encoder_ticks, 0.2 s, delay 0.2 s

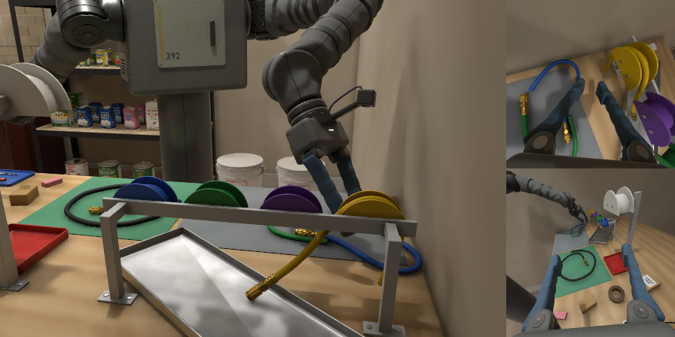R joints -45 26 73 126 -81 95 -89, 259 -441 1060, 73 64 -22, 66 -75 1, 124. L joints 98 9 -119 78 79 -69 -49, 727 39 923, 63 9 -77, 37 -91 20, 25. Camera 1157 -329 1191, -86 40 -32, 43 90 0
1541,2339,2874,3481,1129,3128,1038,124,3161,2155,689,2934,2945,1262,1486,25

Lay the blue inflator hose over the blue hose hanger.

1541,2339,2874,3480,1129,3128,1037,124,3122,2066,653,2727,3073,1112,1465,28
